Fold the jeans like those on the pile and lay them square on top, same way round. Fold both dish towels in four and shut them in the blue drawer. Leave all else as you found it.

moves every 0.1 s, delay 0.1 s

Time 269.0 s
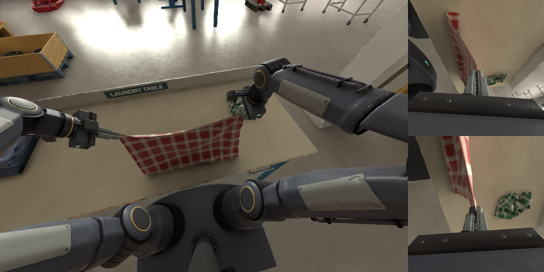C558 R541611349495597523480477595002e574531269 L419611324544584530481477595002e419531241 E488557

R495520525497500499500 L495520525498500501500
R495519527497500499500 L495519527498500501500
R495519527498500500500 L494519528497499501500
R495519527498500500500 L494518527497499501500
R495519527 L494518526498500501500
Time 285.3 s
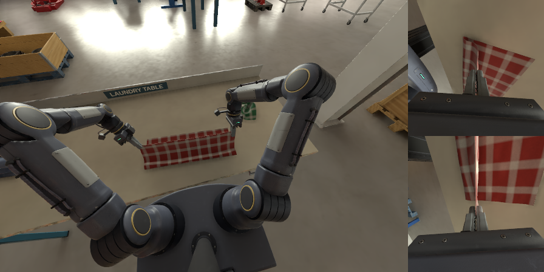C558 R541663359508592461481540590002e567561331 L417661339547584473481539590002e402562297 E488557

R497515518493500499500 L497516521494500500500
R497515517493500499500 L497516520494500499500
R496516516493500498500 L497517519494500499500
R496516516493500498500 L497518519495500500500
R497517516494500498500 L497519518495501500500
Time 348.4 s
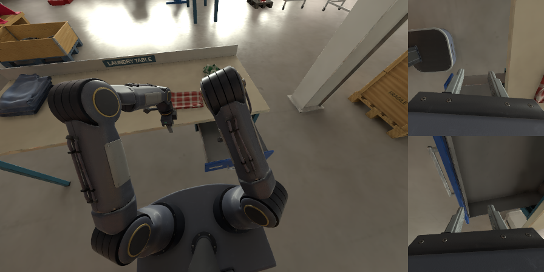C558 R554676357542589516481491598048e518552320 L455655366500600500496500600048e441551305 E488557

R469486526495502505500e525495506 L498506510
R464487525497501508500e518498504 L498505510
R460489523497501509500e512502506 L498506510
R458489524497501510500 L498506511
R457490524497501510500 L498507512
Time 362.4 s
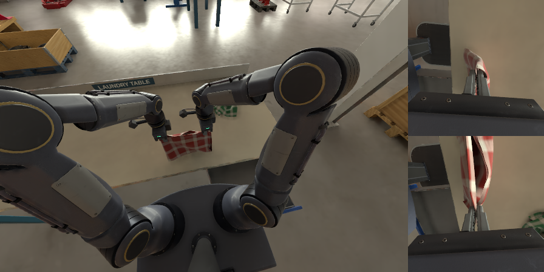C558 R501639346500600500479500598005e546533301 L455639336500600499479501598003e437533276 E488557

B496497500
B489492500
B481486500
L502498497500500501500 B474480500
B469475500
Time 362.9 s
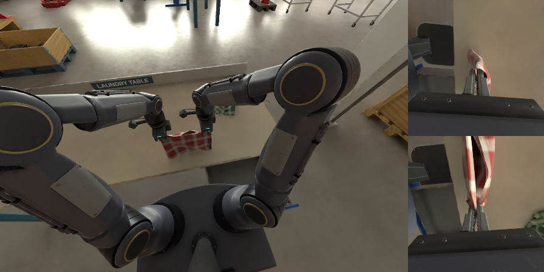C558 R502639346501600500479500598005e546533301 L455639335500600499479501598003e437532276 E488557

B462470500
B457466500
B451462501
B448459501
B445457500
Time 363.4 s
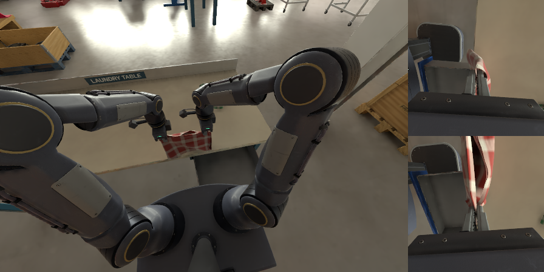C558 R501639346500600500479500598005e546533301 L455639336500600499479501598003e437532276 E488557

B443456500
B441454500
L501499499 B441454500
B444456500
B445457501
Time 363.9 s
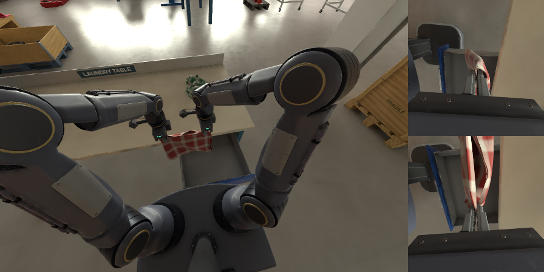C558 R501639346500600500479500598005e545534301 L455639336500600499479501598003e437533277 E488557

B448459501
B452463500
B455465500
B461470500
B466474500
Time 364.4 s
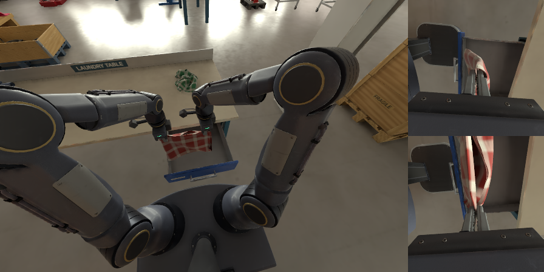C558 R501639346500600500479500598005e545534302 L455639336500600499479501598003e437533277 E488557

B474480500
B480484500
B489491500
hold
hold
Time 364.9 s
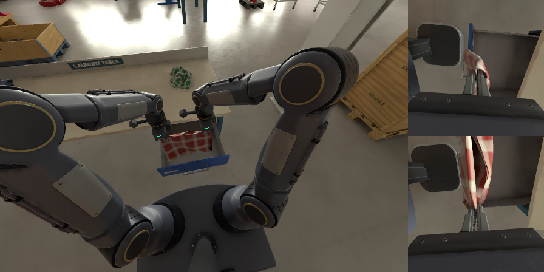C558 R501639346500600500479500598005e545534302 L455639336500600499479501598003e437533277 E488557

hold
hold
hold
hold
hold
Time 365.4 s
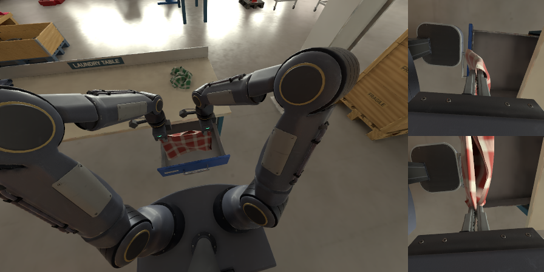C558 R501639346500600500479500598005e546534301 L455639336500600499479501598003e437533276 E488557

hold
hold
hold
hold
hold
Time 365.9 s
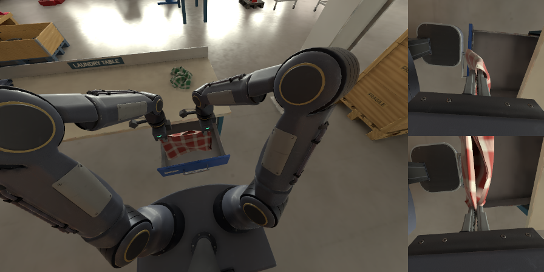C558 R501639346500600500479500598005e546533301 L455639336500600499479501598003e437533276 E488557

hold
hold
hold
hold
hold
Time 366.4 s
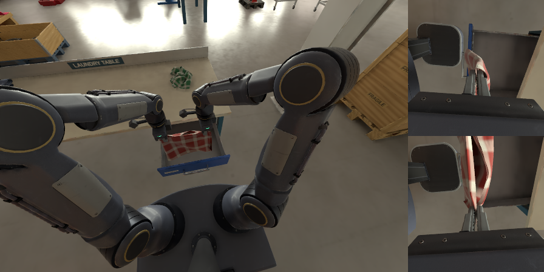C558 R501639346500600500479500598005e546533301 L455639336500600499479501598003e437533276 E488557

hold
hold
hold
hold
hold
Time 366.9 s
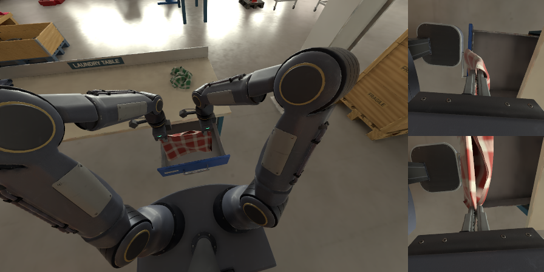C558 R501639346500600500479500598005e546533301 L455639336500600499479501598003e437533276 E488557

hold
hold
hold
R500506502 L500506502
R501513506 L500513506
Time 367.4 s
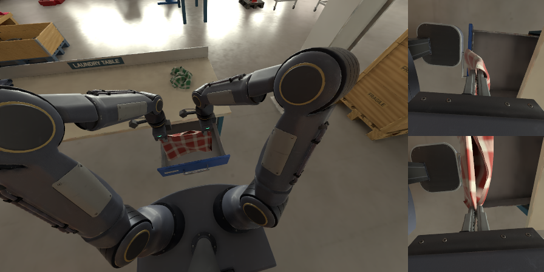C558 R501639346500600500479500598005e545534302 L455640336500600499479501598003e437533277 E488557

R502521510 L501521510
R502525511 L502524511501500500500
R502528510 L501527510
R502528508 L501528508
R502528505 L502529505
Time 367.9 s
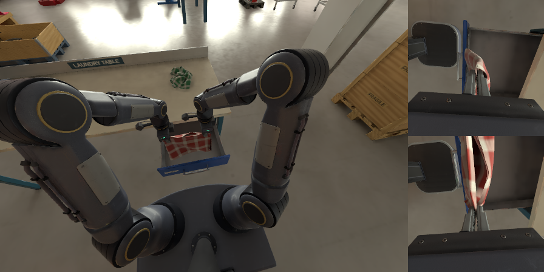C558 R502653351500600500479500598005e540539311 L455652342500600500479500598003e441538288 E488557

R502529502 L502529502
R503530500 L502530500
R502530500 L502530500
R502530500 L502530500
R503531499 L502530500
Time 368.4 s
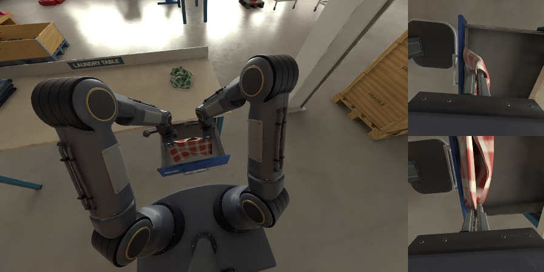C558 R503668352500600500479500598005e534546319 L456668343500600500479500598003e445545299 E488557

R503531499 L501530499
R502530499 L501530499
R501529500 L501530499
R500528501 L500529501501500500500
R499527505501500501500 L499527505502500500500
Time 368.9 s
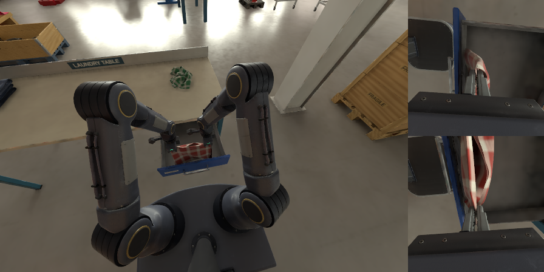C558 R504684353500600500479500598005e528555328 L457684343500600500479500598003e449555309 E488557

R498526511503500501500 L497525511503500500500
R497525516503500501500 L497524516503500501500
R496523520504500500500 L496523520503500501500
R496520522504500501500 L495521522504500501500
R496519523504500501500 L494519523504500501500
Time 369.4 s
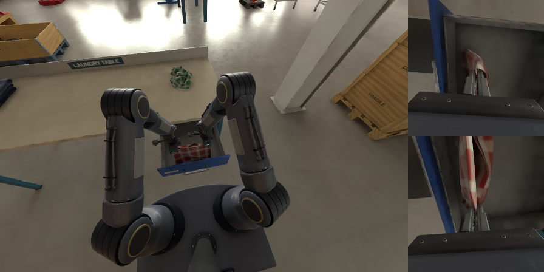C558 R502697361499600505479495598005e523566334 L455697351499600505479495598003e450566317 E488557

R495519524504500501500 L495519524505500501500
R495518524505500501500 L495519524505500501500e496523512
R495518524505500501500 L495519524504500501500e496524512
R495519523504500501500 L495518523504500501500
R495519523504500500500 L495518523504500501500
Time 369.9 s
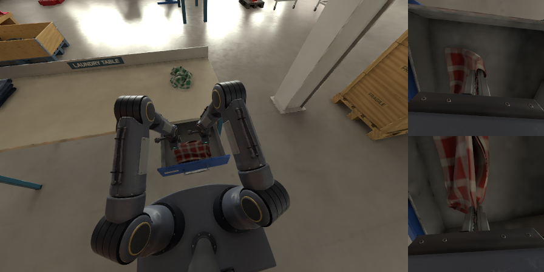C558 R499707374497599512480488597005e521578340 L453707364497599512479488597003e450578323 E488557

R496519523505500501500 L495519523505500501500
R495519522505500501500 L495519522505500501500
R496520522504500501500 L495520522505500501500
R496520522504500501500 L495520522504500501500
R496519521504500501500 L495519521504500500500
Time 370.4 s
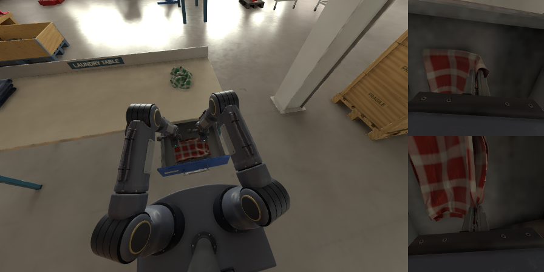C558 R497718386496598518480481596005e519591344 L450718376496598519480481596003e450591328 E488557

R497516516504500500500 L496515516503500500500
R498510511 L497510511503500500500
R499505505 L499505505
hold
R500499499 L500499499500500501500
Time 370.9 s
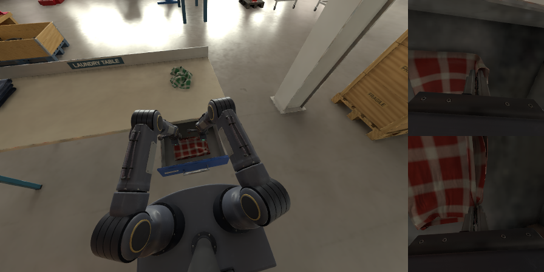C558 R496723391496598522480478595005e518598345 L449723381496597522480477595003e449598329 E488557

L500499499
hold
hold
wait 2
R501499499501500501531 L500499499500500500532
hold
